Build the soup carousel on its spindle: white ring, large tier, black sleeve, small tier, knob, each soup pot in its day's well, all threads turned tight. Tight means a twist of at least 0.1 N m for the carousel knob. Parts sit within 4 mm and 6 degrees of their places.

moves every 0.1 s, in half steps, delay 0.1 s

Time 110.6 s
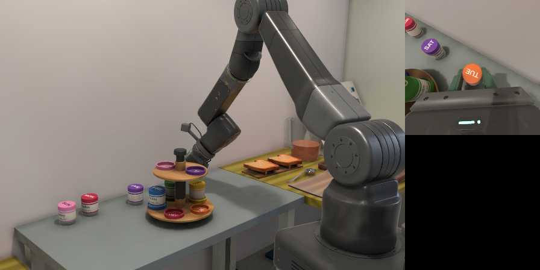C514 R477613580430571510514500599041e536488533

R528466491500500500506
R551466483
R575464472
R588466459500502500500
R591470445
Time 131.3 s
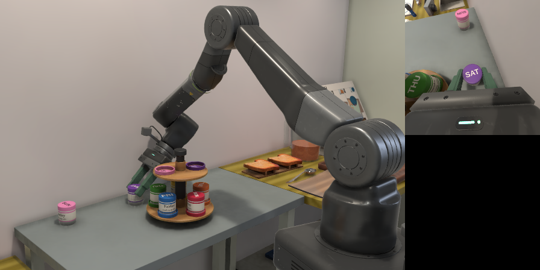C514 R452612555442570460443500582042e518497529

hold
R502498499500500500496
R502490499
R503476501500500500506
R509458506
R517444518500504500500
R530432531500506500500
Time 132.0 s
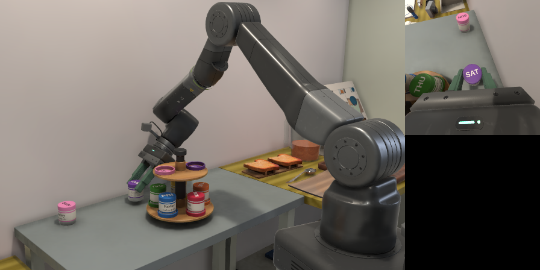C514 R453608555442571459443500582040e520494528

R547420538500508500500
R562416536500510500500
R575418527500510500500
R582424515500512500500
R589432501500512500500
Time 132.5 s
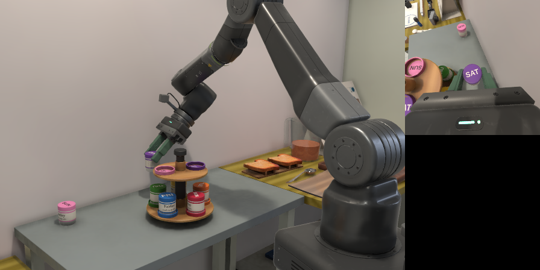C514 R466588564439571464450500587040e533481525

R594442483500514500500
R597452469500514500500
R592464458500512500500
R587476450500510500500
R570490449500508500500
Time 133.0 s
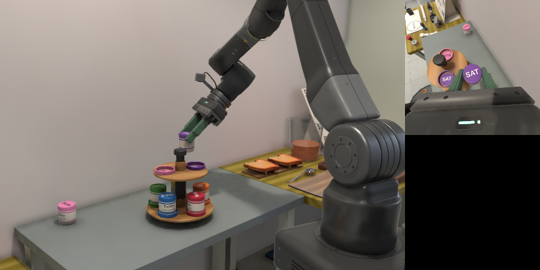C514 R493573558434570473462500593040e554462511

R542500455499506498500
R519504471499504498500
R506502484
hold
hold
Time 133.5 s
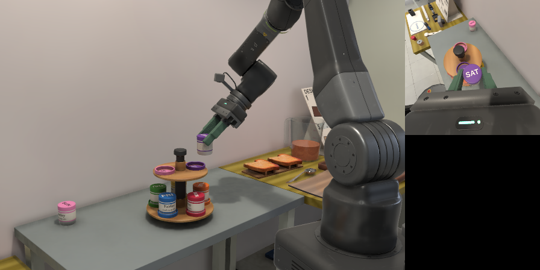C514 R501573550433571476466500594040e557458507

hold
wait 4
R491504482
R481508464
R476510456
R477510458501500502500
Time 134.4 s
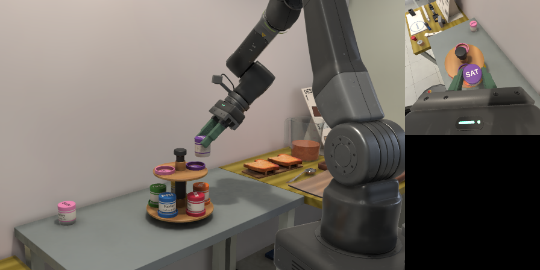C514 R499574547434571476466500594040e556458506

R483512468
R491514479
R498518489
R501520497
R498512501
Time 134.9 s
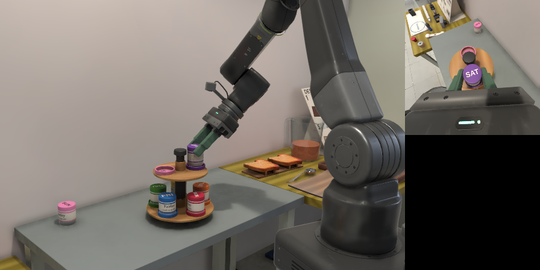C514 R495578540433570476466500594040e553458505

R496504505
R491498511
R488498515
R491500508
hold
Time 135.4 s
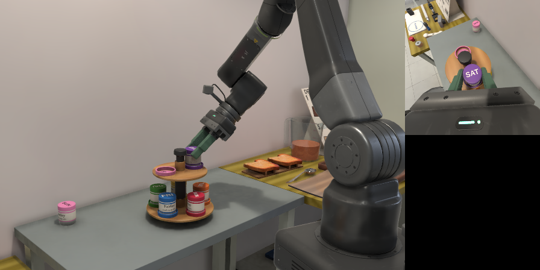C514 R493580542433570476466500594040e551460507

hold
R502500496
hold
hold
hold
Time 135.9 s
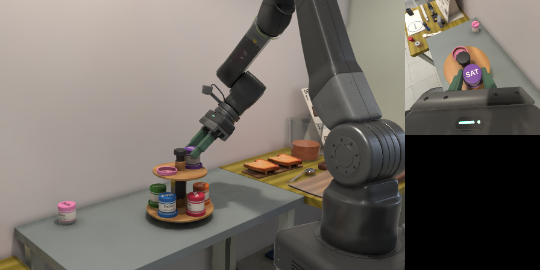C514 R493580542433570476466500594040e551460507

R502500499500500500515
hold
hold
hold
R507492500
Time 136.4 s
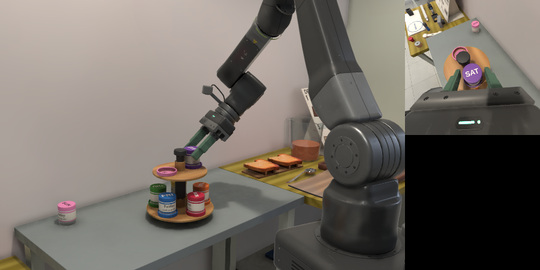C514 R493580542433570476466500594055e551460508

R517482503
R519474504
R514472503
R502474499
R489474495502502499500
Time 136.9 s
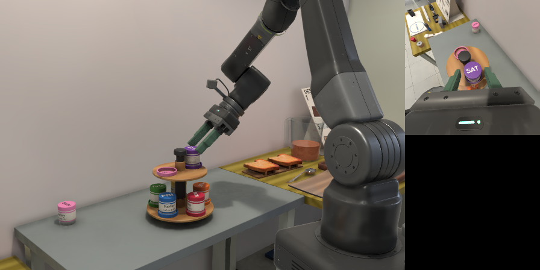C514 R496576543433570476466500594055e554458505

R471472488
R449470481
R429476475500502500500
R412484472
R401494470500502500500
